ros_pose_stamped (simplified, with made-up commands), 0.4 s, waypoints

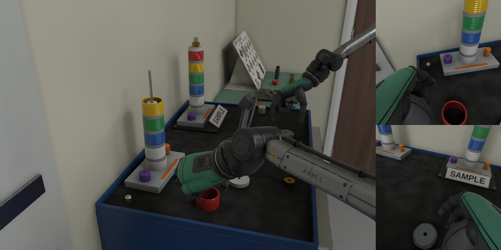R 379 -249 49, 2 50 -86, 100 -4 -1, 45, tips 15 6 124, 15 88 126, 6 44 74, -10 40 66, -21 39 60. L 541 178 66, 5 -50 -86, -100 -10 0, 49, tips 15 -3 125, 15 -90 126, 6 -44 74, -10 -40 66, -21 -39 60. Base. Camera 399 733 461, 26 -87 -41, -96 -28 -3
right_pose: {position: {x: 0.3786, y: -0.2490, z: 0.0486}, orientation: {x: -0.698, y: -0.666, z: -0.186, w: 0.183}}
right_gripper: {position: 0.0449}
right_thumb: {thumb_x: 0.0153, thumb_y: 0.0059, thumb_z: 0.1244}
right_index: {index_x: 0.0148, index_y: 0.0881, index_z: 0.1256}
right_middle: {middle_x: 0.0063, middle_y: 0.0436, middle_z: 0.0742}
right_ring: {ring_x: -0.0101, ring_y: 0.0404, ring_z: 0.0663}
right_little: {little_x: -0.0210, little_y: 0.0386, little_z: 0.0597}
left_pose: {position: {x: 0.5408, y: 0.1778, z: 0.0656}, orientation: {x: 0.715, y: -0.648, z: 0.192, w: 0.175}}
left_gripper: {position: 0.0492}
left_thumb: {thumb_x: 0.0149, thumb_y: -0.0029, thumb_z: 0.1245}
left_index: {index_x: 0.0148, index_y: -0.0903, index_z: 0.1255}
left_middle: {middle_x: 0.0064, middle_y: -0.0438, middle_z: 0.0743}
left_ring: {ring_x: -0.0101, ring_y: -0.0403, ring_z: 0.0660}
left_little: {little_x: -0.0214, little_y: -0.0390, little_z: 0.0596}
base: {forward: 0.0000, left: 0.0000, turn_left: 0.000}

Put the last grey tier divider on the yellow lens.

right_pose: {position: {x: 0.3799, y: -0.2291, z: 0.0160}, orientation: {x: -0.699, y: -0.666, z: -0.186, w: 0.182}}
right_gripper: {position: 0.0356}
right_thumb: {thumb_x: 0.0153, thumb_y: 0.0127, thumb_z: 0.1244}
right_index: {index_x: 0.0148, index_y: 0.0818, index_z: 0.1256}
right_middle: {middle_x: 0.0063, middle_y: 0.0434, middle_z: 0.0742}
right_ring: {ring_x: -0.0102, ring_y: 0.0405, ring_z: 0.0657}
right_little: {little_x: -0.0211, little_y: 0.0386, little_z: 0.0594}
left_pose: {position: {x: 0.5415, y: 0.1778, z: 0.0651}, orientation: {x: 0.716, y: -0.648, z: 0.192, w: 0.176}}
left_gripper: {position: 0.0490}
left_thumb: {thumb_x: 0.0150, thumb_y: -0.0028, thumb_z: 0.1245}
left_index: {index_x: 0.0149, index_y: -0.0905, index_z: 0.1255}
left_middle: {middle_x: 0.0064, middle_y: -0.0435, middle_z: 0.0741}
left_ring: {ring_x: -0.0101, ring_y: -0.0403, ring_z: 0.0661}
left_little: {little_x: -0.0212, little_y: -0.0391, little_z: 0.0596}
